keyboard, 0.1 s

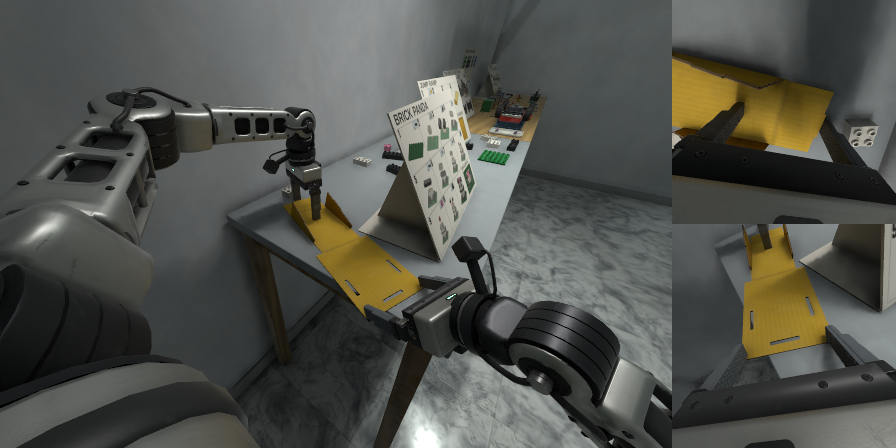R 107 328 255, -42 57 70, 86 0 51, 110. L -80 333 553, 1 100 -2, -53 2 85, 105. Base. Head 38 36. Camera 346, 0 58 82, 100 0 0

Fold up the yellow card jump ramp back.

L> d1 r3 i2 j1 x4
